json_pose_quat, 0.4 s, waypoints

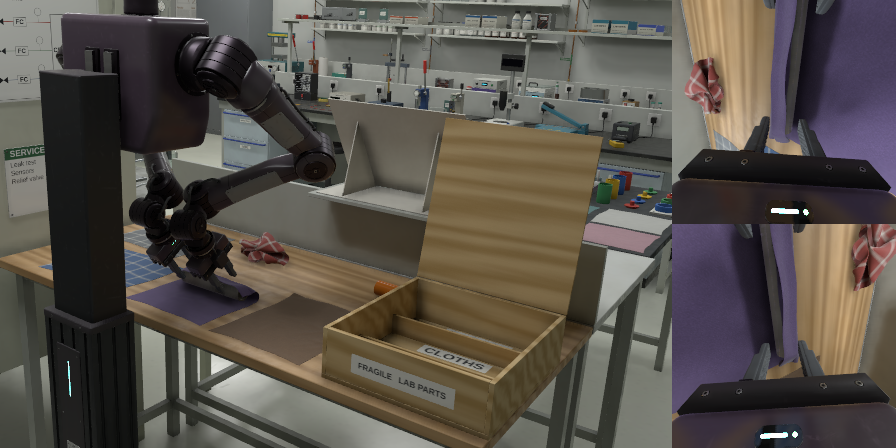R 235 -69 909, 59 0 -81, 81 0 59, 40. L 236 70 909, 59 0 -81, -81 1 -59, 40. Base. Camera -987 -1232 1544, 79 54 -28, 58 -82 4
{"right": {"position": [0.235, -0.069, 0.909], "rotation": [0.218, 0.674, 0.671, 0.219], "gripper": 0.040}, "left": {"position": [0.236, 0.070, 0.909], "rotation": [0.219, -0.670, 0.675, -0.219], "gripper": 0.040}, "base": [0.000, 0.000, 0.000]}

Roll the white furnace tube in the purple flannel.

{"right": {"position": [0.236, -0.069, 0.917], "rotation": [0.167, 0.687, 0.686, 0.168], "gripper": 0.052}, "left": {"position": [0.236, 0.070, 0.917], "rotation": [0.171, -0.684, 0.689, -0.169], "gripper": 0.052}}
